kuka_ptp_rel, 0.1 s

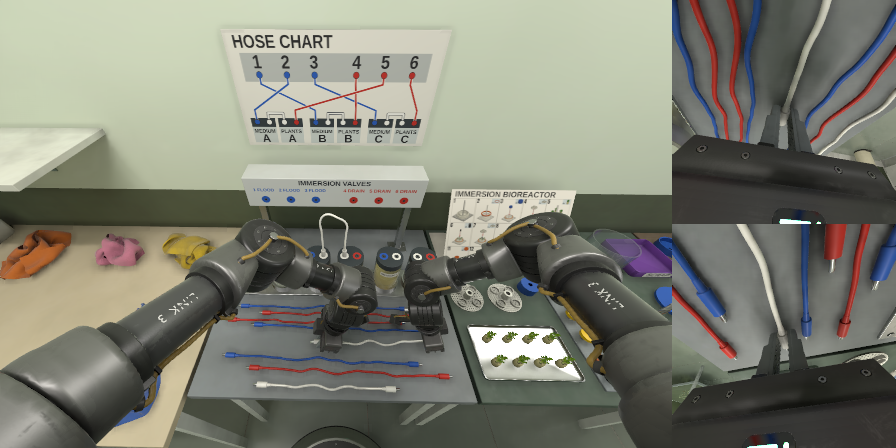R joints 73 20 -127 96 -69 -25 82, 409 -282 23, 1 -33 -94, 100 0 1, 12. L joints 71 -16 -129 70 -73 -6 93, 408 45 23, 0 33 -94, -100 -1 0, 12. Torso joints 882. Base. Head 0 45. Camera 132 0 780, 71 0 -70, 0 -100 0

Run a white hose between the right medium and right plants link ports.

R: PTP_REL {A1 1.49, A2 1.74, A3 0.83, A4 3.45, A5 0.13, A6 -0.52, A7 1.94}
R: GRIP(0.1)
L: PTP_REL {A1 1.50, A2 0.80, A3 1.82, A4 3.19, A5 -0.24, A6 -0.84, A7 2.62}
L: GRIP(0.1)
